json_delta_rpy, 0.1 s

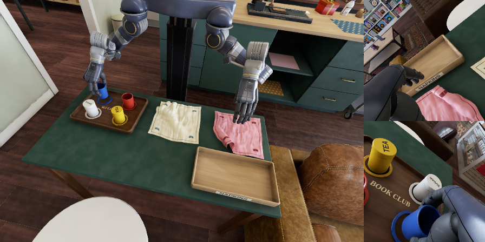R 365 -322 75, 0 0 -100, 99 -12 0, 45, tips 15 14 125, 24 73 126, 6 74 125, -11 43 56, -22 42 51. L 433 341 170, 0 0 -100, -100 0 0, 96, tips 15 12 123, 21 -106 124, 4 -106 125, -13 -107 122, -28 -104 102. Base. Camera 964 166 670, -64 -6 -77, -18 98 8

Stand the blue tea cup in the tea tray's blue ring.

{"right": {"position": {"x": 0.9, "y": -0.1, "z": -8.9}, "grip": 0.31}}
